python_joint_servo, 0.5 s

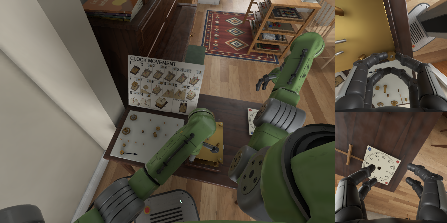R joints 46 29 62 20 56 -142 10, 461 -594 204, 0 0 -100, 100 0 0, 69, tips 18 -43 146, 18 43 147, -18 43 147, -18 -43 147. L joints -59 -19 87 39 52 -137 69, 296 -162 114, 0 1 -100, -75 67 0, 14, tips 18 15 145, 18 -15 145, -18 -5 142, -18 5 141. Torso joints 691. Base. Camera 103 -18 747, 55 -12 -82, -21 -98 0
right.servo_j([0.805, 0.498, 1.078, 0.345, 0.973, -2.483, 0.167])
right.gripper.move(0.069)
right.move_thumb(0.018, -0.043, 0.146)
right.move_index(0.018, 0.043, 0.147)
right.move_middle(-0.018, 0.043, 0.147)
right.move_ring(-0.018, -0.043, 0.147)
left.servo_j([-1.033, -0.326, 1.521, 0.676, 0.902, -2.392, 1.207])
left.gripper.move(0.014)
left.move_thumb(0.018, 0.015, 0.145)
left.move_index(0.018, -0.015, 0.145)
left.move_middle(-0.018, -0.005, 0.142)
left.move_ring(-0.018, 0.005, 0.141)
torso.move(0.691)
base.move(0.000, 0.000, 0.000)

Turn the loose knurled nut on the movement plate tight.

right.move_ring(-0.018, -0.044, 0.147)
left.servo_j([-1.042, -0.181, 1.316, 0.792, 0.986, -2.500, 0.177])
left.gripper.move(0.000)
left.move_thumb(0.018, -0.002, 0.139)
left.move_index(0.018, 0.009, 0.135)
left.move_middle(-0.018, 0.008, 0.135)
left.move_ring(-0.018, -0.008, 0.136)
